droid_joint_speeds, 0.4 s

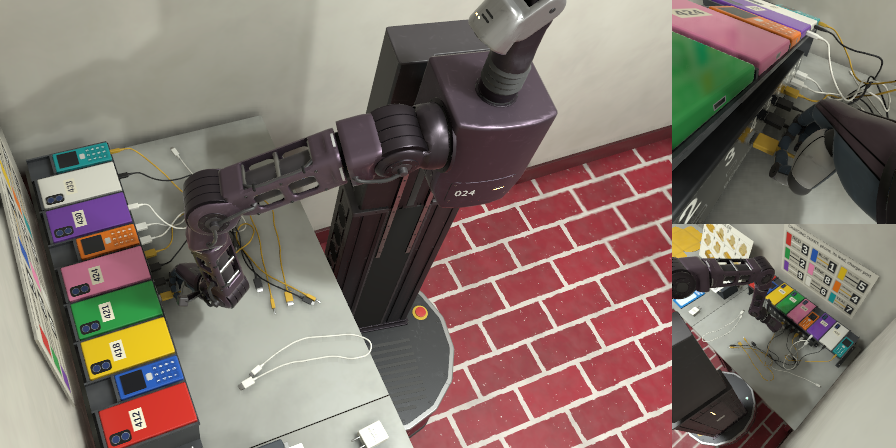R joints -8 73 -75 85 45 -56 -137, 8 -529 18, 7 -42 -91, -99 -16 0, 0, tips 15 31 90, 17 43 91, 5 37 59, -8 34 53, -18 33 48. Torso joints 841. Base. Camera 720 -540 1450, -48 23 -84, 24 96 12

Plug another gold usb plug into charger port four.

[0.01, 0.00, 0.00, -0.07, 0.03, 0.04, -0.08, 1.00, 0.000, 0.000, 0.000, 0.000, 0.000, 0.000, 0.000, 0.000, -0.010, 0.000, 0.000, -0.007, 0.001, 0.000, -0.006, 0.000, 0.000, 0.000, 0.000]
